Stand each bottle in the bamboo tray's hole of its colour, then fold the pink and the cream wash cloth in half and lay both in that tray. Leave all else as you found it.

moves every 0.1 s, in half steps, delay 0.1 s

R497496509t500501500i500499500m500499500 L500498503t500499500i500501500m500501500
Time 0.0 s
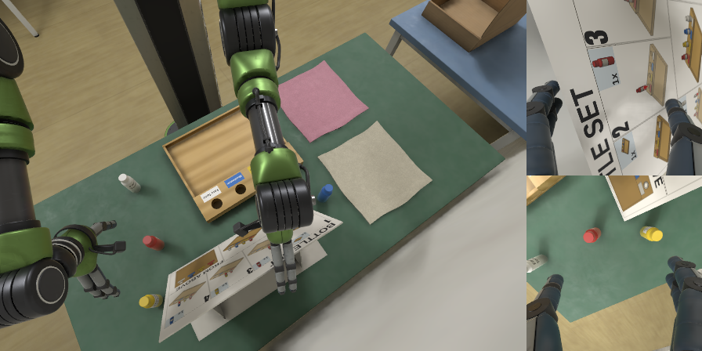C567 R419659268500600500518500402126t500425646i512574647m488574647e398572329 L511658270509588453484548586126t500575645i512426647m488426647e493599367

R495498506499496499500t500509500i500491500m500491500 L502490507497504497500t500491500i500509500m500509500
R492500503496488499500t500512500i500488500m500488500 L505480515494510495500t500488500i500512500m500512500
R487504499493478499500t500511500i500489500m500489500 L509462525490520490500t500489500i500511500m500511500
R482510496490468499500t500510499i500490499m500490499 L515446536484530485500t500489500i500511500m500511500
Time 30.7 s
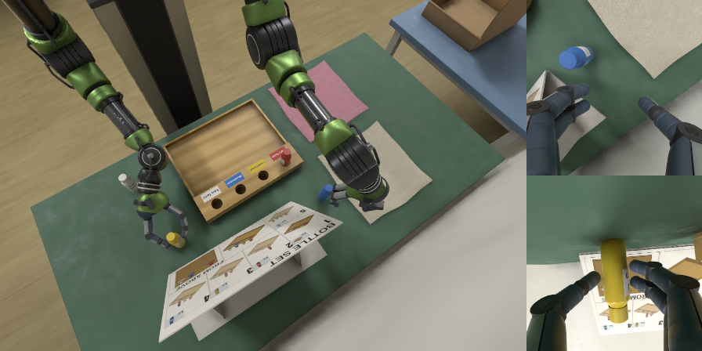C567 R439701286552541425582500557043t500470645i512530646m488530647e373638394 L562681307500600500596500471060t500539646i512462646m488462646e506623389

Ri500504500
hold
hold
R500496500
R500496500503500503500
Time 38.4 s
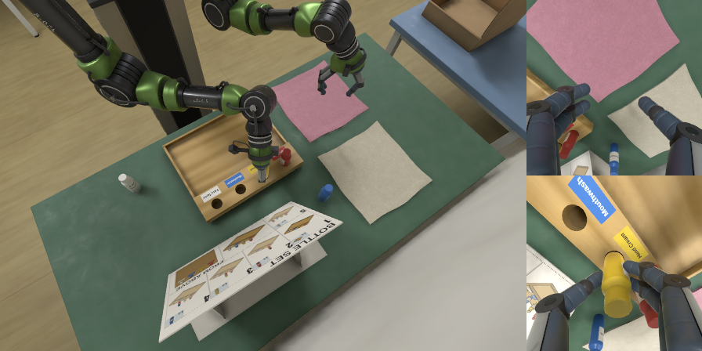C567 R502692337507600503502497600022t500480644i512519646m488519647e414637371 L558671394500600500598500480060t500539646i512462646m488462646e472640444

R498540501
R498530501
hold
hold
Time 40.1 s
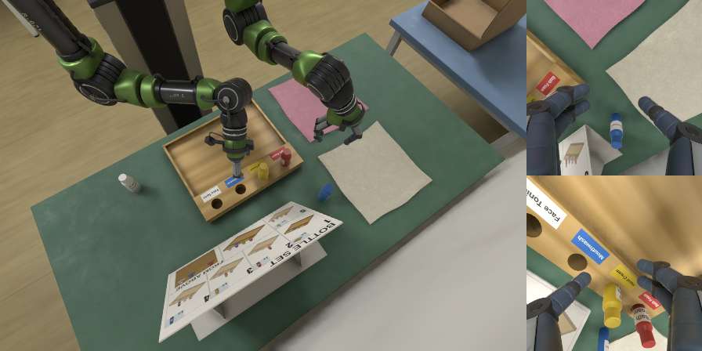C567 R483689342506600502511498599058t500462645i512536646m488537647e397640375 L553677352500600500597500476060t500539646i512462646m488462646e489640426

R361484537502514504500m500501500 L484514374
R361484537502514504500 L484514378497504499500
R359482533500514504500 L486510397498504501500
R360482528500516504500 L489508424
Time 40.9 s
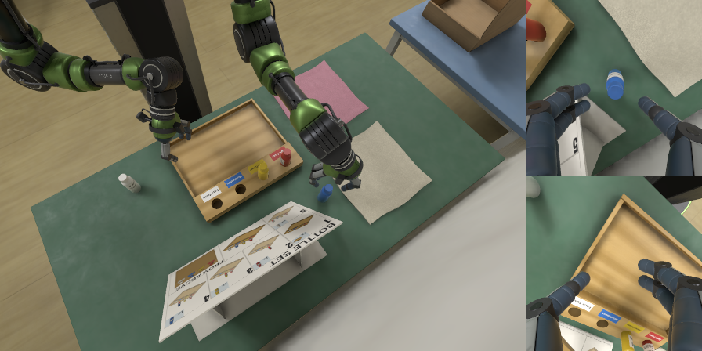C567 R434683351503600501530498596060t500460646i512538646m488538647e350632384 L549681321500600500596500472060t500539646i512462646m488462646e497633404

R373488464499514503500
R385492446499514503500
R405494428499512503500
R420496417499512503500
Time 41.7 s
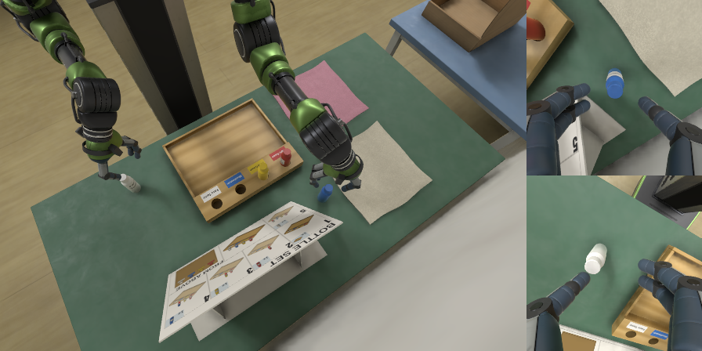C567 R403681333501600501543499590060t500461646i512538646m488538647e359626418 L549681321500600500596500472060t500539646i512462646m488462646e497633404

hold
hold
R498498501
L499498503
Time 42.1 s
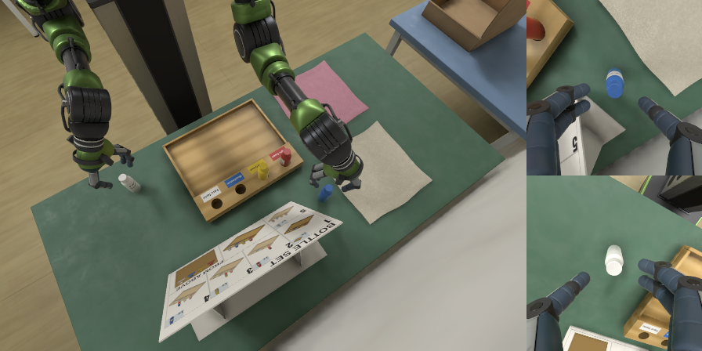C567 R400681328500600500544500590060t500461646i512538646m488538647e365627419 L549681321500600500596500472060t500539646i512462646m488462646e497633404

hold
hold
hold
R501500502 L501498502
hold
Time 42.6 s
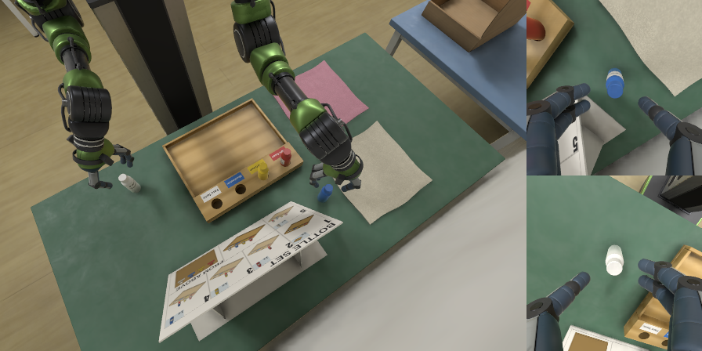C567 R400681328499600500544500590060t500461646i512538646m488538647e365627419 L549681321500600500596500472060t500539646i512462646m488462646e497633404

hold
hold
L501514502t500495500i500505500m500505500
L501530502
L502560504t500495500i500505500m500505500
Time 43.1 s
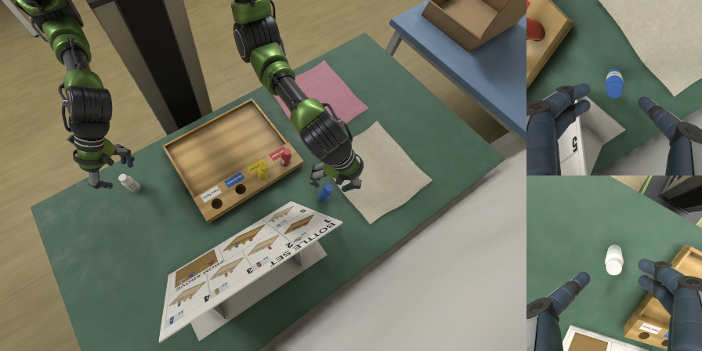C567 R400681328499600500544500590060t500461646i512538646m488538647e365627419 L549682321500600500596500472056t500537646i512464647m488464647e497633404

L502578504t500495500i500505500m500505500
L502582504t500495500i500505500m500505500
L501568502t500495500i500505500m500505500
L500546500t500495500i500505500m500505500
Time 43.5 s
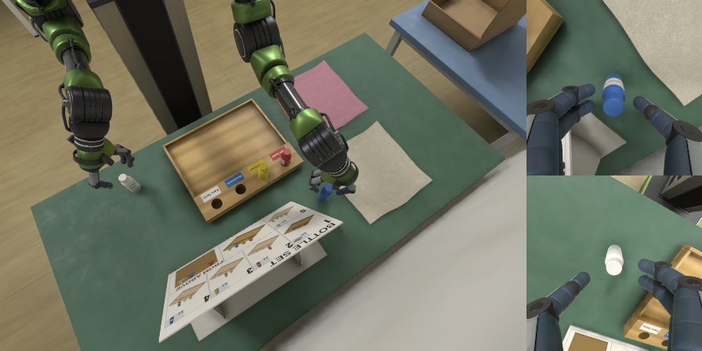C567 R400681328499600500544500590060t500461646i512538646m488538647e365627419 L550692321500600500596500472046t500532646i512469647m488469647e497633404

L498526501t500495500i500505500m500505500
L498512501t500495500i500505500m500505500
L499504503t500495500i500505500m500505500
Lt500495500i500505500m500505500
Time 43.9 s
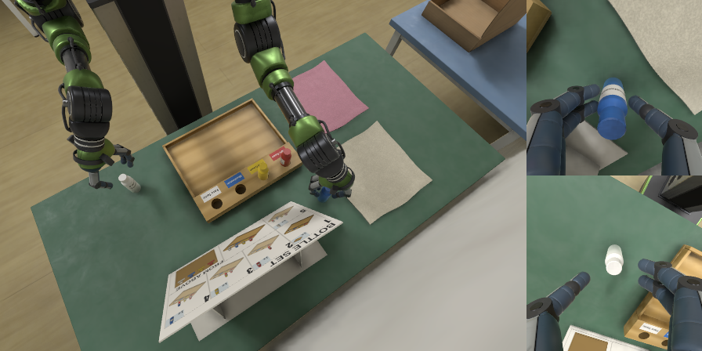C567 R400681328499600500544500590060t500461646i512538646m488538647e365627419 L550699321500600500596500472033t500525646i512476647m488476647e497633403

Lt500495500i500505500m500505500
Lt500495500i500505500m500505500
L498496501t500499500i500501500m500501500
L493482503t500490496i500507497m500507497
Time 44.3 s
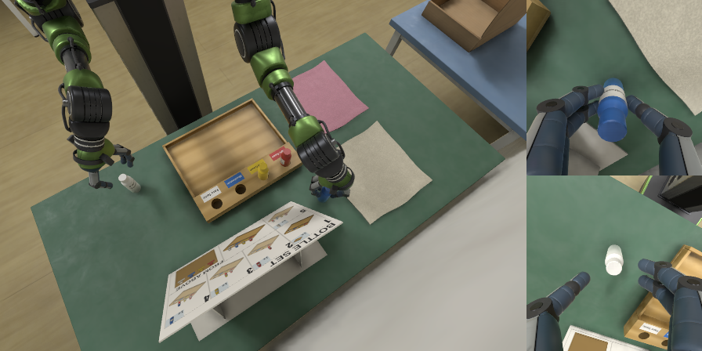C567 R400681328499600500544500590060t500461646i512538646m488538647e365627419 L550699321500600500596500472026t500522646i512479647m488479647e497633404

L482468504t500482492i500514495m500514495
L450456505500502500500t500476489i500518493m500518493
L415452506501504502500t500478490
L388456509501506502500i500519493m500519493
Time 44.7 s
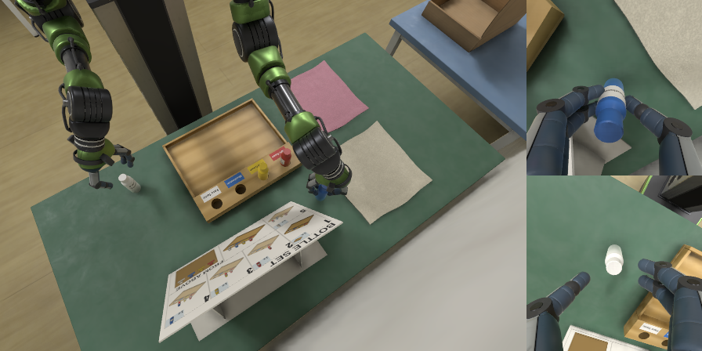C567 R400681328499600500544500590060t500461646i512538646m488538647e365627419 L545694321500600500596500472022t500519644i512480646m488479646e495634405

L378460510
L373464509501504502500
L373466509501504502500
L373466509502504504500
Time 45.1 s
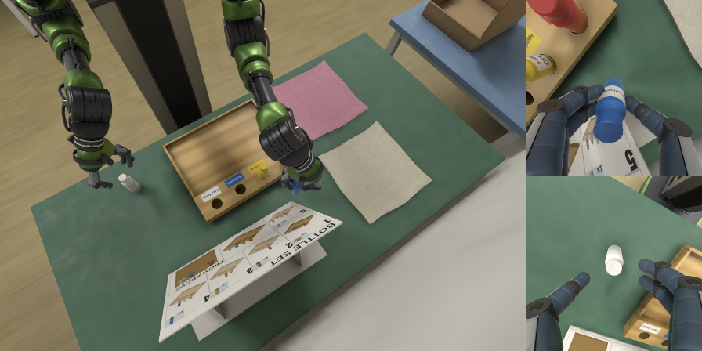C567 R400681328499600500544500590060t500461646i512538646m488538647e365627419 L525688322500600500595500469022t500519644i512480646m488480646e488636411

L373468509502504504500
L373466509502504504500
L374470511501506502500
L374476511
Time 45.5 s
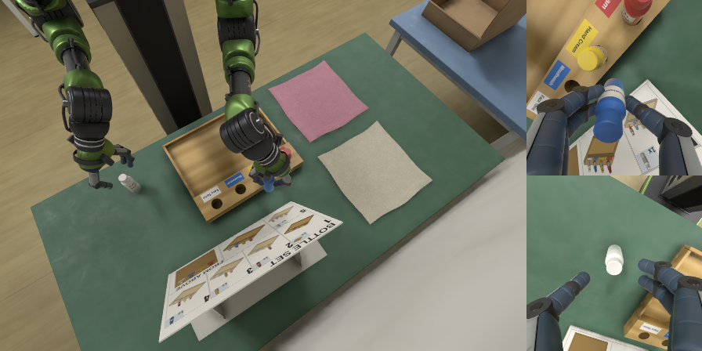C567 R400681328499600500544500590060t500461646i512538646m488538647e365628419 L504682324498600501594502467022t500519644i512480646m488480646e483638414

L378486510500506504500
L411508506
L450526505
L482528504
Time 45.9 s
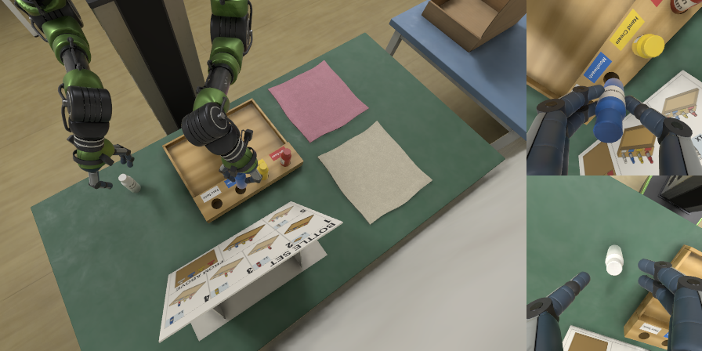C567 R400681328499600500544500590060t500461646i512538646m488538647e365628419 L486681325497600501593503464022t500519644i512480646m488480646e479638416

L494518502
hold
hold
hold
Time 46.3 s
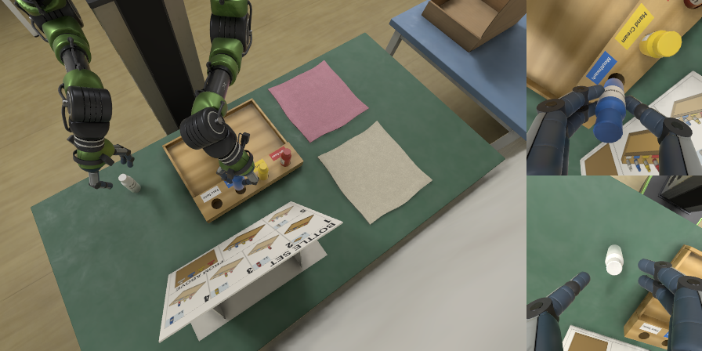C567 R400681328499600500544500590060t500461646i512538646m488538647e365628419 L484684325497600501593503464022t500519644i512480646m488480646e479638416

L504514500
L507528501501500502500t500480492
L507534501
L504532500
L501530502
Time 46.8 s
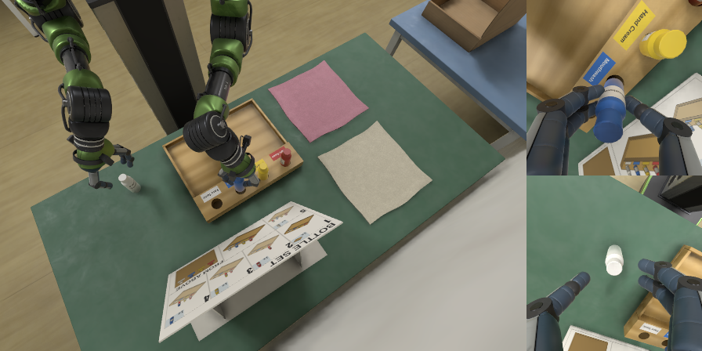C567 R400681328499600500544500590060t500461646i512538646m488538647e365628419 L485688325496600501593504464022t500519644i512480646m488480646e479638416

L501532502
L499536503
L499540503
L501530502
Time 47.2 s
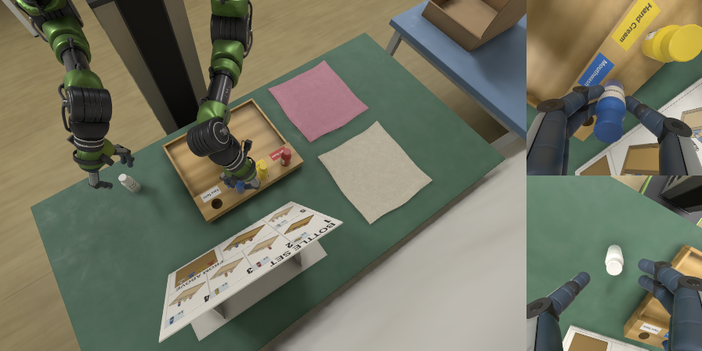C567 R400681328499600500544500590060t500461646i512538646m488538647e365628419 L485693325496600501593504464022t500519644i512480646m488480646e479638416

L501516502
hold
hold
R501512502t500504500i500496500m500496500 Lt500485494i500515495m500515495
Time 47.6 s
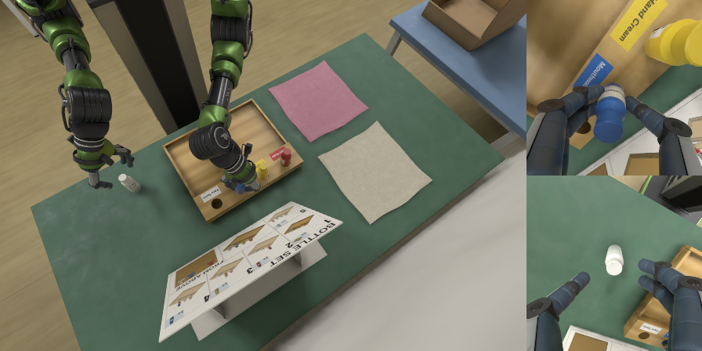C567 R400681328499600500544500590060t500461646i512538646m488538647e365628419 L485697325496600501593504464022t500519644i512480646m488480646e479638416

R501530502t500505500i500495500m500495500 L499498503t500495499i500505499m500505499
R500558500t500505500i500495500m500495500 L499496503t500501500i500499500m500499500
R500578500t500505500i500495500m500495500 L501492502t500502500i500498500m500498500
R500580500t500505500i500495500m500495500 L501476502t500503500i500497500m500497500
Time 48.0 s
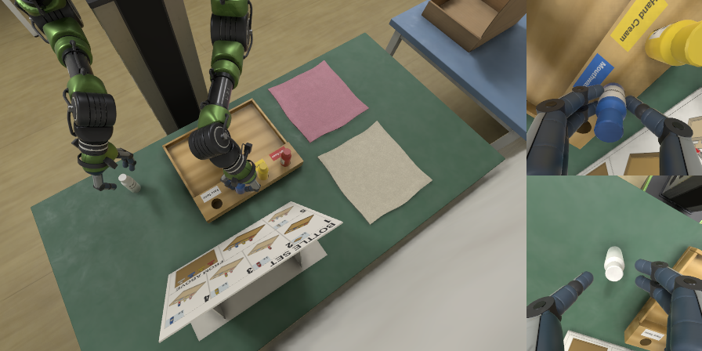C567 R400687328499600500544500590051t500465646i512533646m488533647e365628418 L485697325496600501593504464026t500521645i512478647m488478647e479638417

R501566502t500505500i500495500m500495500 L500452500t500503500i500496500m500496500
R499544503t500506500i500495500m500495500 L498418501500498500500t500513500i500488500m500489500
R499528503t500506500i500495500m500495500 L501390502500496500500t500515500i500486500m500486500
Rt500506500i500495500m500494500 L513376505499496498500
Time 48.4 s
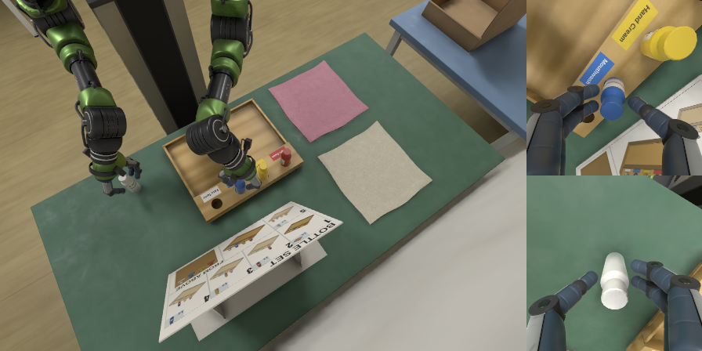C567 R400698328499600500544500590039t500472646i512527646m488528647e366628418 L485688325496600501593504465042t500529645i512471647m488471647e479638416

Rt500506500i500495500m500495500 L531376511499496498500
R501500502t500506500i500495500m500495500 L561396519501494497500t500503501
Rt500506500i500495500m500495500 L590420526502494499500
Rt500501500i500495500m500494500 L612452532502494499500t500501500i500499500
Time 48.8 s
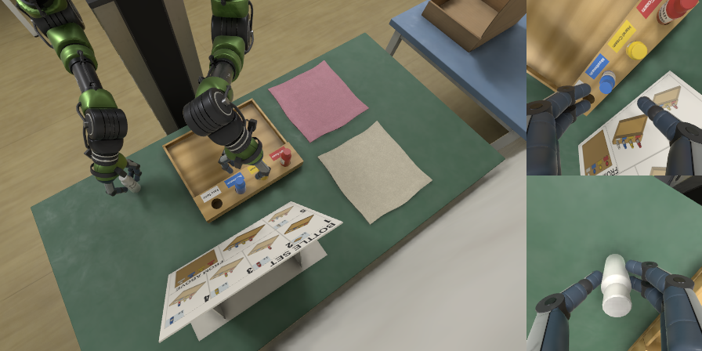C567 R400699328499600500544500590026t500479646i512521647m488522647e366628417 L494668327497600501595503468059t500539646i512463647m488462647e481638415

R501496502t500502499i500499500m500498499 L625476537
R506484499500498500500t500511496i500494498m500493497 L628492543499496498500
R515468495500494500500t500521491i500488495m500487495 L626498550499494498500
R547458482502488499500t500525488i500483493m500482493 L620500561
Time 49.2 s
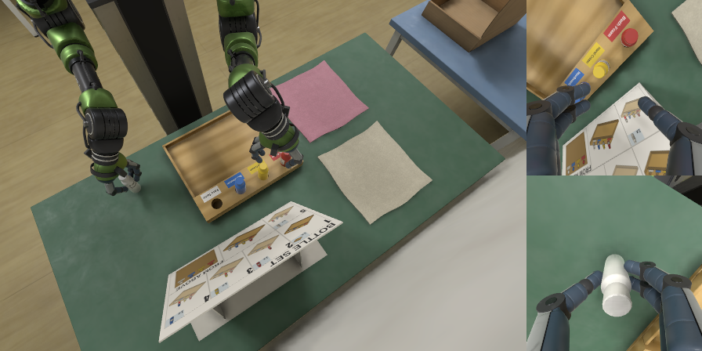C567 R401697327499600500543500590023t500480645i512520646m488521647e366629417 L515665333496600501595504470060t500539645i512462647m488462647e485638418

R578456468502482499500t500523489m500481493 L614500572500494496500
R602460458502478499500t500521491i500482494 L605502585
R613464455502478499500i500482493 L596504596500494496500
R618470455502478499500 L585504605
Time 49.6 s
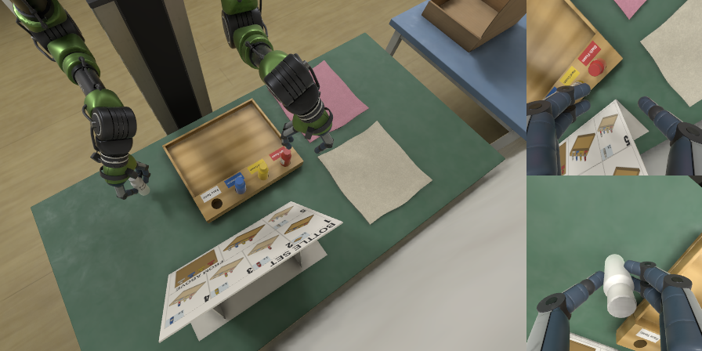C567 R415690321499600501533499594022t500482644i512520646m488521647e367634404 L533665346498600500596502473060t500539645i512462647m488462647e486640425

R619472457501478497500 L576504613499494498500
R620474461501476497500 L565504620
R621476467503476497500 L559504625501494497500
R625480476504478498500 L553504627
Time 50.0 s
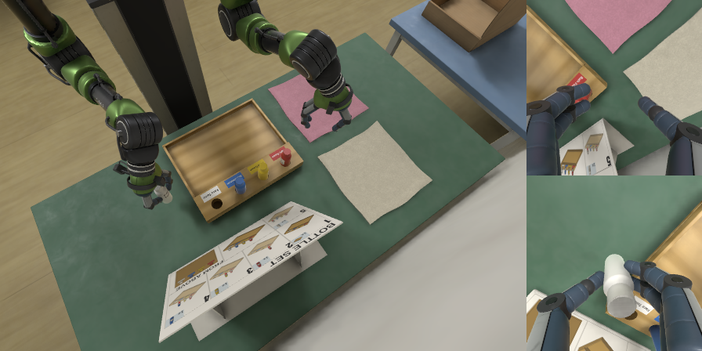C567 R435686314500600502520498598022t500482644i512520646m488521647e376639389 L545666365498600500597502476060t500539645i512462647m488462647e483641436

R626484484502480499500 L552504625501494497500
R627488495502480499500 L550506624
R623492503501480497500 L548510621501494497500
R604496509501482497500 L537520595
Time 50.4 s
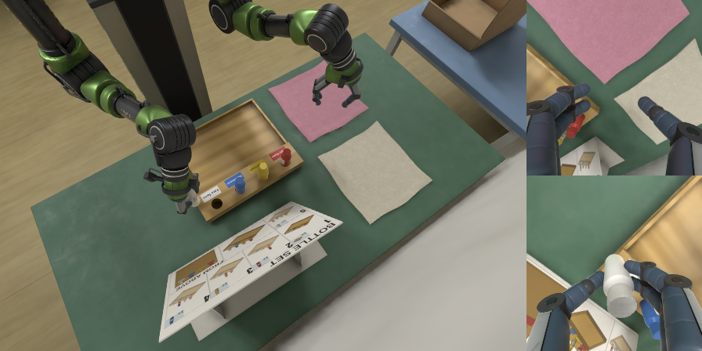C567 R457684312500600503508497600022t500482644i512520646m488521647e389641377 L554667386499600500598501478060t500539645i512462647m488462647e476640442

R578498510501488497500 L524526566
R544498507 L511522535
hold
R503498503500498500500
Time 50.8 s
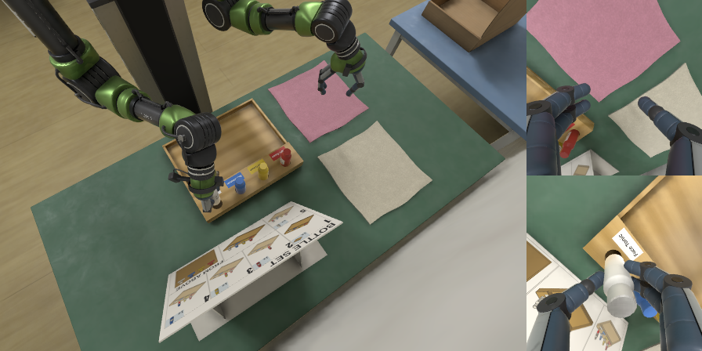C567 R467684313500600503503497600022t500482644i512520646m488521647e395640374 L558671394499600500598501480060t500539645i512462647m488462647e472640444

hold
hold
hold
hold
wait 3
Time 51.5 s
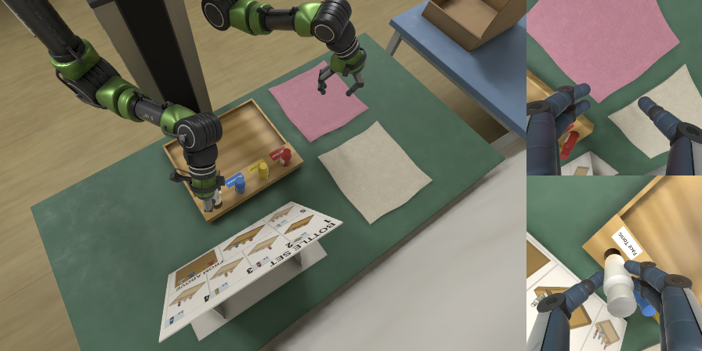C567 R467684313500600503502497600022t500482644i512520646m488521647e395640374 L558671394500600501598500480060t500539645i512462647m488462647e472640444

R496516495504500498500
R495530493506500499500
R495536493
R496532495503500501500
R499528498
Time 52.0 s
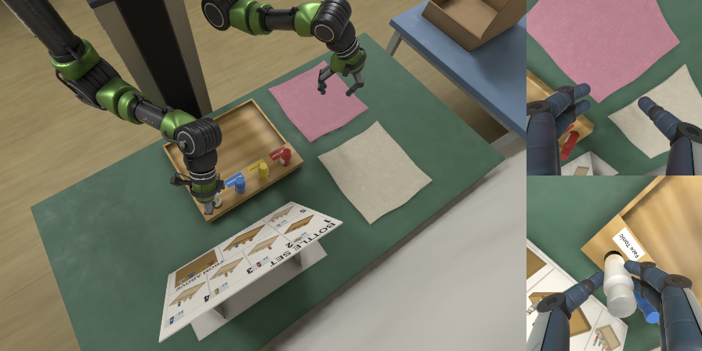C567 R467688313500600506502494600022t500482644i512520646m488521647e395640373 L558671394500600501598500480060t500539645i512462647m488462647e472640444

R498532501t500520492i500481492m500480492
R499536503
R498540501
R498530501
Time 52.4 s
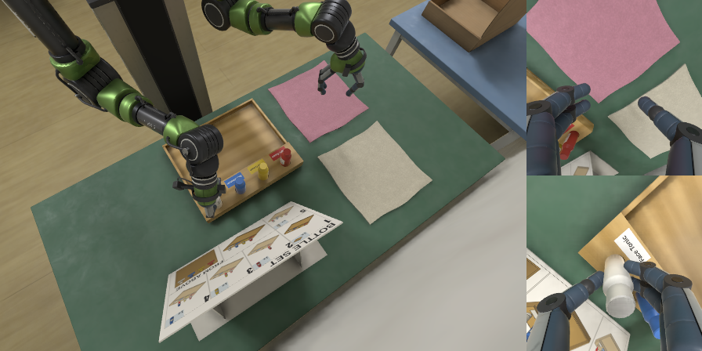C567 R467694312500600506502494600022t500481645i512520646m488521646e395640373 L558671394500600501598500480060t500539645i512462647m488462647e472640444

hold
hold
hold
Rt500516494i500486495m500485495 L484498489500506500500t500504500i500496500m500496500
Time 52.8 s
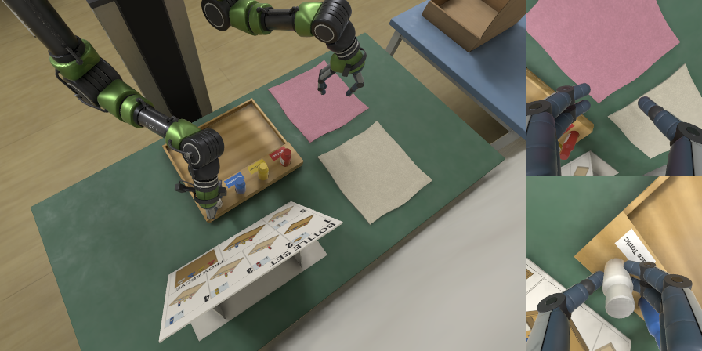C567 R467697312500600506502494600022t500481645i512520646m488521646e395640373 L558671394500600501598500480060t500539645i512462647m488462647e472640444

R498498501t500505499i500495499m500495499 L466498478500514500500t500508500i500492500m500492500
Rt500499500i500501500m500501500 L440500457500526500500
R498492501t500498500i500502500m500502500 L417500445498534501500m500495500
R501478502500496500500t500497500i500503500m500503500 L398504442498540501500
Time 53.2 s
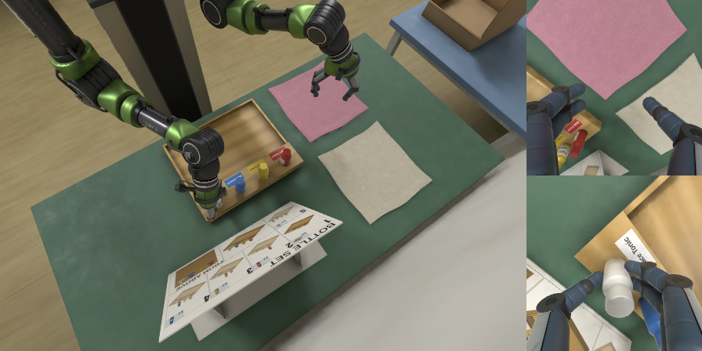C567 R467697312500600506502494600025t500479645i512521646m488522647e395640373 L552671390500600501596501471073t500546645i512456647m488456647e471640446

R509458505500492500500t500496500i500504500m500504500 L388510453498542501500
R532434514500482500500t500487500i500512500m500512500 L388514468498542501500
R553418527497476499500t500480500i500519500m500519500 L390520483499542503500
R551416552497468499500t500479500i500519500m500519500 L389524496499544503500
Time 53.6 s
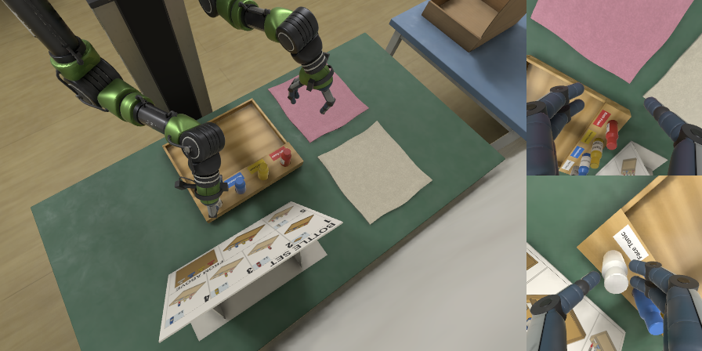C567 R469690313499600506496494600042t500470645i512529647m488530647e396640373 L534673382500600501586500449075t500547645i512455647m488455647e467638455

R531426576497466499500 L384528505499544503500
R492448597499462498500i500507500 L380530511499544503500
R459466607499462498500 L381530513499542503500
R437484610499464498500 L398526512499536503500
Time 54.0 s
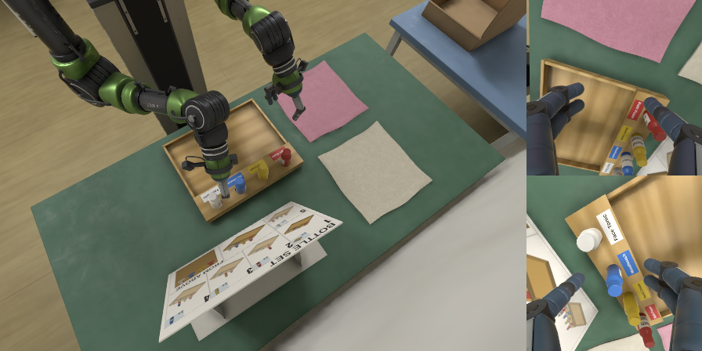C567 R474679326499600504476496597075t500453645i512545647m488545647e395640374 L515678382499600501570501429075t500547645i512455647m488455647e465634469

R425494609497466499500 L422520510498528501500
R422502606497466499500 L455512507
R426506600499466498500 L477506503499508503500
R442516578500474500500
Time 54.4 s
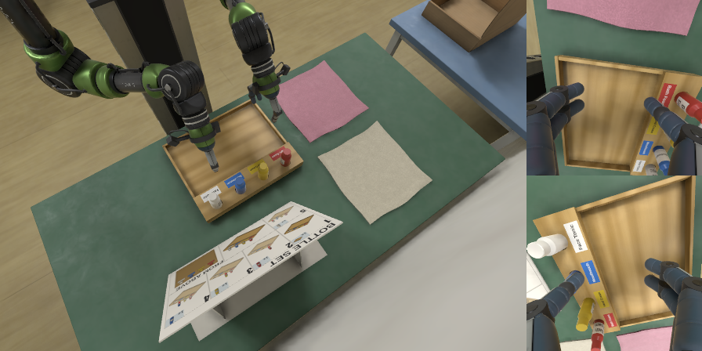C567 R462677344499600501457498590076t500453645i512546647m488546647e376640381 L503681384500600501559501419075t500547645i512455647m488454647e469630480

R460524553502482499500
R479522527 L500500500500500500500
hold
hold
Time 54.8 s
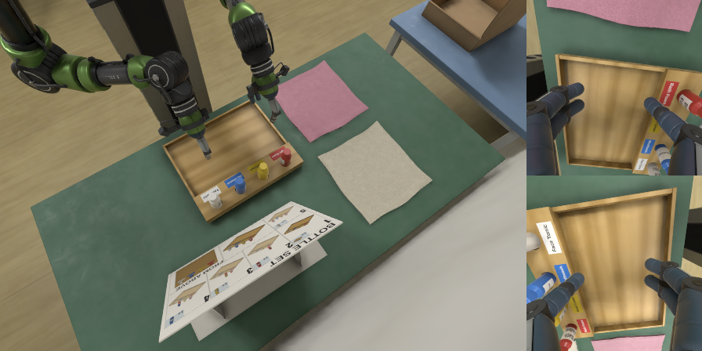C567 R455681353499600502448498585076t500453645i512546647m488546647e363637382 L502681384499600501558501419075t500547645i512455647m488454647e469630480

R501500502500500500500
hold
hold
B500502500
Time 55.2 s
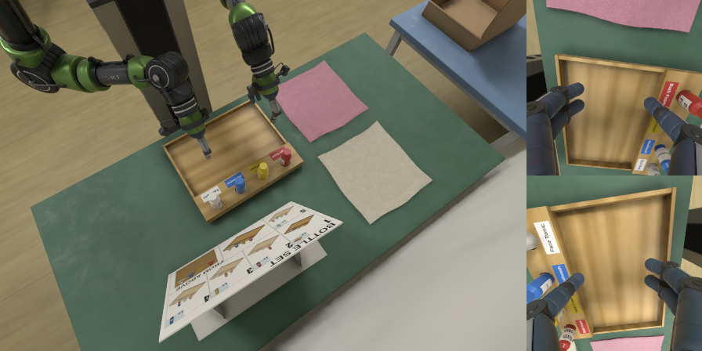C567 R455681353499600502448498585076t500453645i512546647m488546647e363637382 L502681384499600501558501419075t500547645i512455647m488454647e469630480

B500509500
B500519499
B500530499
B500539499
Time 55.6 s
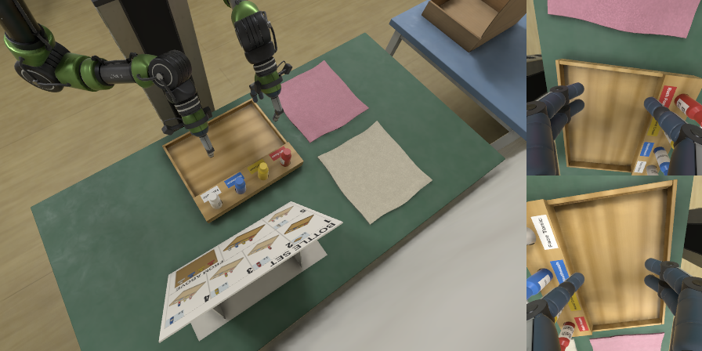C567 R458681355500600502448498585076t500453645i512546647m488546647e366637384 L506681386499600501558501419075t500547645i512455647m488454647e472630482

B500548499
B500555498
B501561498
B501565498
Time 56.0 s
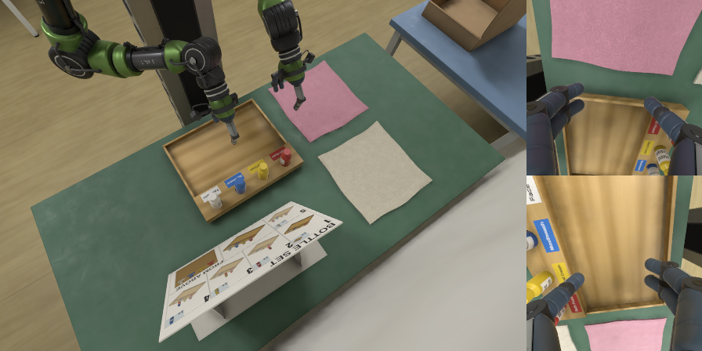C567 R476681367499600502448498586076t500453645i512546647m488546647e382637394 L524681398499600501558501419075t500547645i512455647m488454647e488630493

R500500500 B500567498
B500568498
B500567498
B501565498
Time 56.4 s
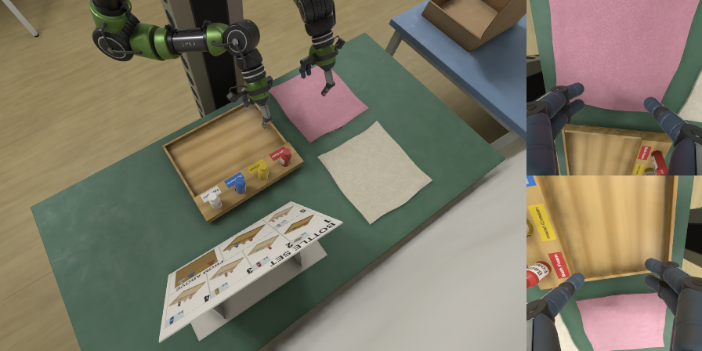C567 R503681384499600502449498586076t500453645i512546647m488546647e410637414 L550681414499600501557501418075t500547645i512455647m488454647e517630511

B500561499
B500556499
B500549499
B501541499
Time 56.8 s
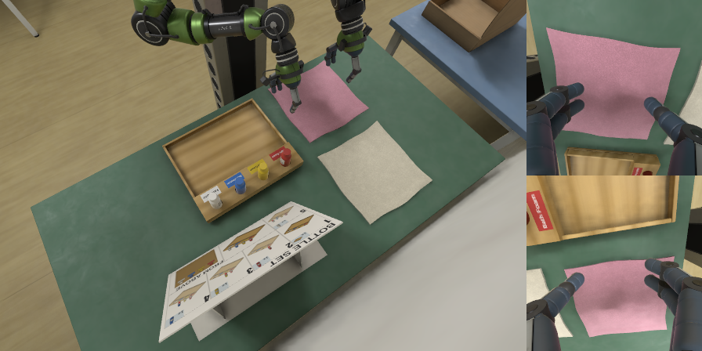C567 R523681397499600502449498586076t500453645i512546647m488546647e430637427 L570681427498600501557501418075t500547645i512455647m488454647e538630524

B500532499
B500522499
B500511499
hold
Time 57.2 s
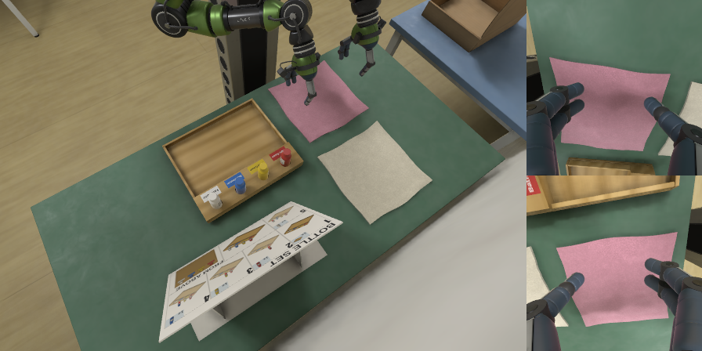C567 R531681402499600502449498586076t500453645i512546647m488546647e438637432 L579681432498600501557501418075t500547645i512455647m488454647e547630529

hold
hold
hold
hold
